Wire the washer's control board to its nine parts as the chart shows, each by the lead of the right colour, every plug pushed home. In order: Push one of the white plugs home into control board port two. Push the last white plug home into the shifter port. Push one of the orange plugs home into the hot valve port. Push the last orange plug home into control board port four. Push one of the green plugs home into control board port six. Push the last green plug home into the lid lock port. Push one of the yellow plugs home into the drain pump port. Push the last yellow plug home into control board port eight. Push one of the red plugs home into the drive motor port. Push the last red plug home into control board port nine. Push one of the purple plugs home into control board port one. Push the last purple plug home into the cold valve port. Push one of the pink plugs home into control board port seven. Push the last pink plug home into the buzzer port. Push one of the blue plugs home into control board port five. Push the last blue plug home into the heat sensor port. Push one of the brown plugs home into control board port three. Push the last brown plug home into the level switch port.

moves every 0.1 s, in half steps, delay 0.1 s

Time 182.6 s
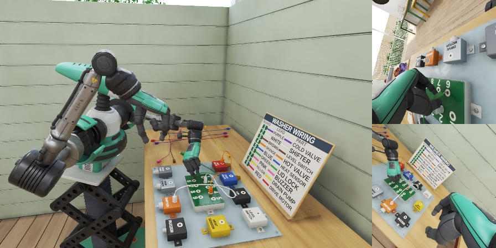C518 R480552385498600500591502541016t515525624i515568626m507543574r490540566l479539560e410569369 L511628462537591480557495582003t516466625i516442626m507455564r490457556l478459551e479601565

L503506496
L500506500
L495502503
L491500506
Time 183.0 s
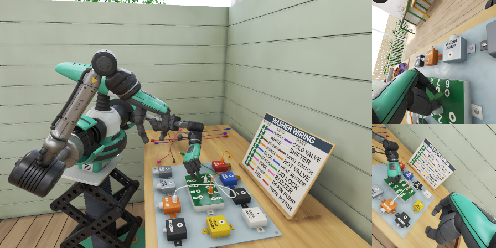C518 R480552385498600500591502541016t515525624i515568626m507543574r490540566l479539560e410569369 L511629462537591480557495582003t516466625i516442626m507455564r490457556l478459551e479601565

L491498506
L491498506
L491498506
L491498506
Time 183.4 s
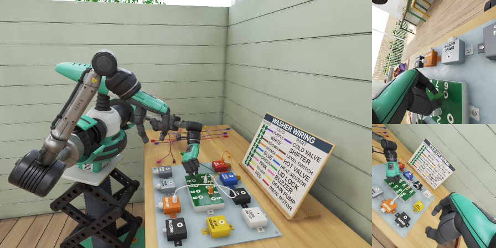C518 R480552385498600500591502541016t515525624i515568626m507543574r490540566l479539560e410569369 L509629463537591480557495582003t516466625i516442626m507455564r490457556l478459551e479601567

hold
hold
hold
hold
